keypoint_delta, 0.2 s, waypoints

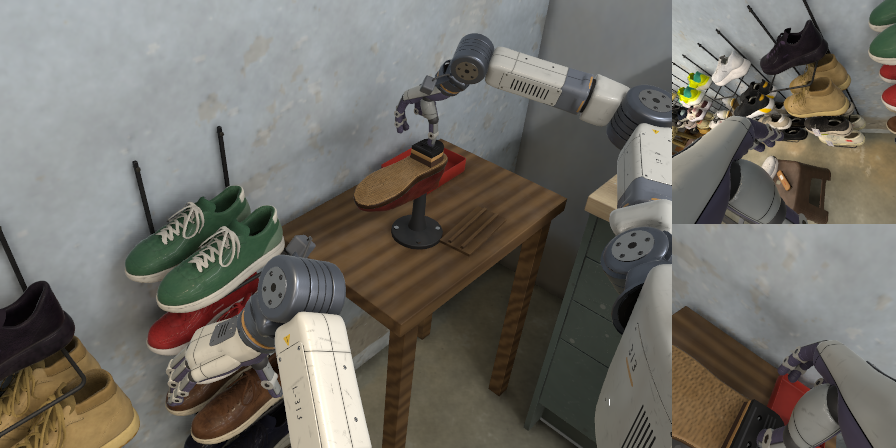R 168 669 1159, 0 100 0, -68 0 73, 65, tips 16 6 125, 24 86 126, 6 86 125, -10 40 66, -21 39 59. L -141 650 490, 0 100 0, 99 0 -12, 96, tips 15 12 123, 21 -106 124, 4 -106 125, -13 -107 122, -28 -104 102. Base. Camera 917, -1 62 78, 100 1 0

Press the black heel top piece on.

R515496482493500505500498499t500501499i500501500m500501501r500500500l500500500 L501500499499499500499499500 B500500501
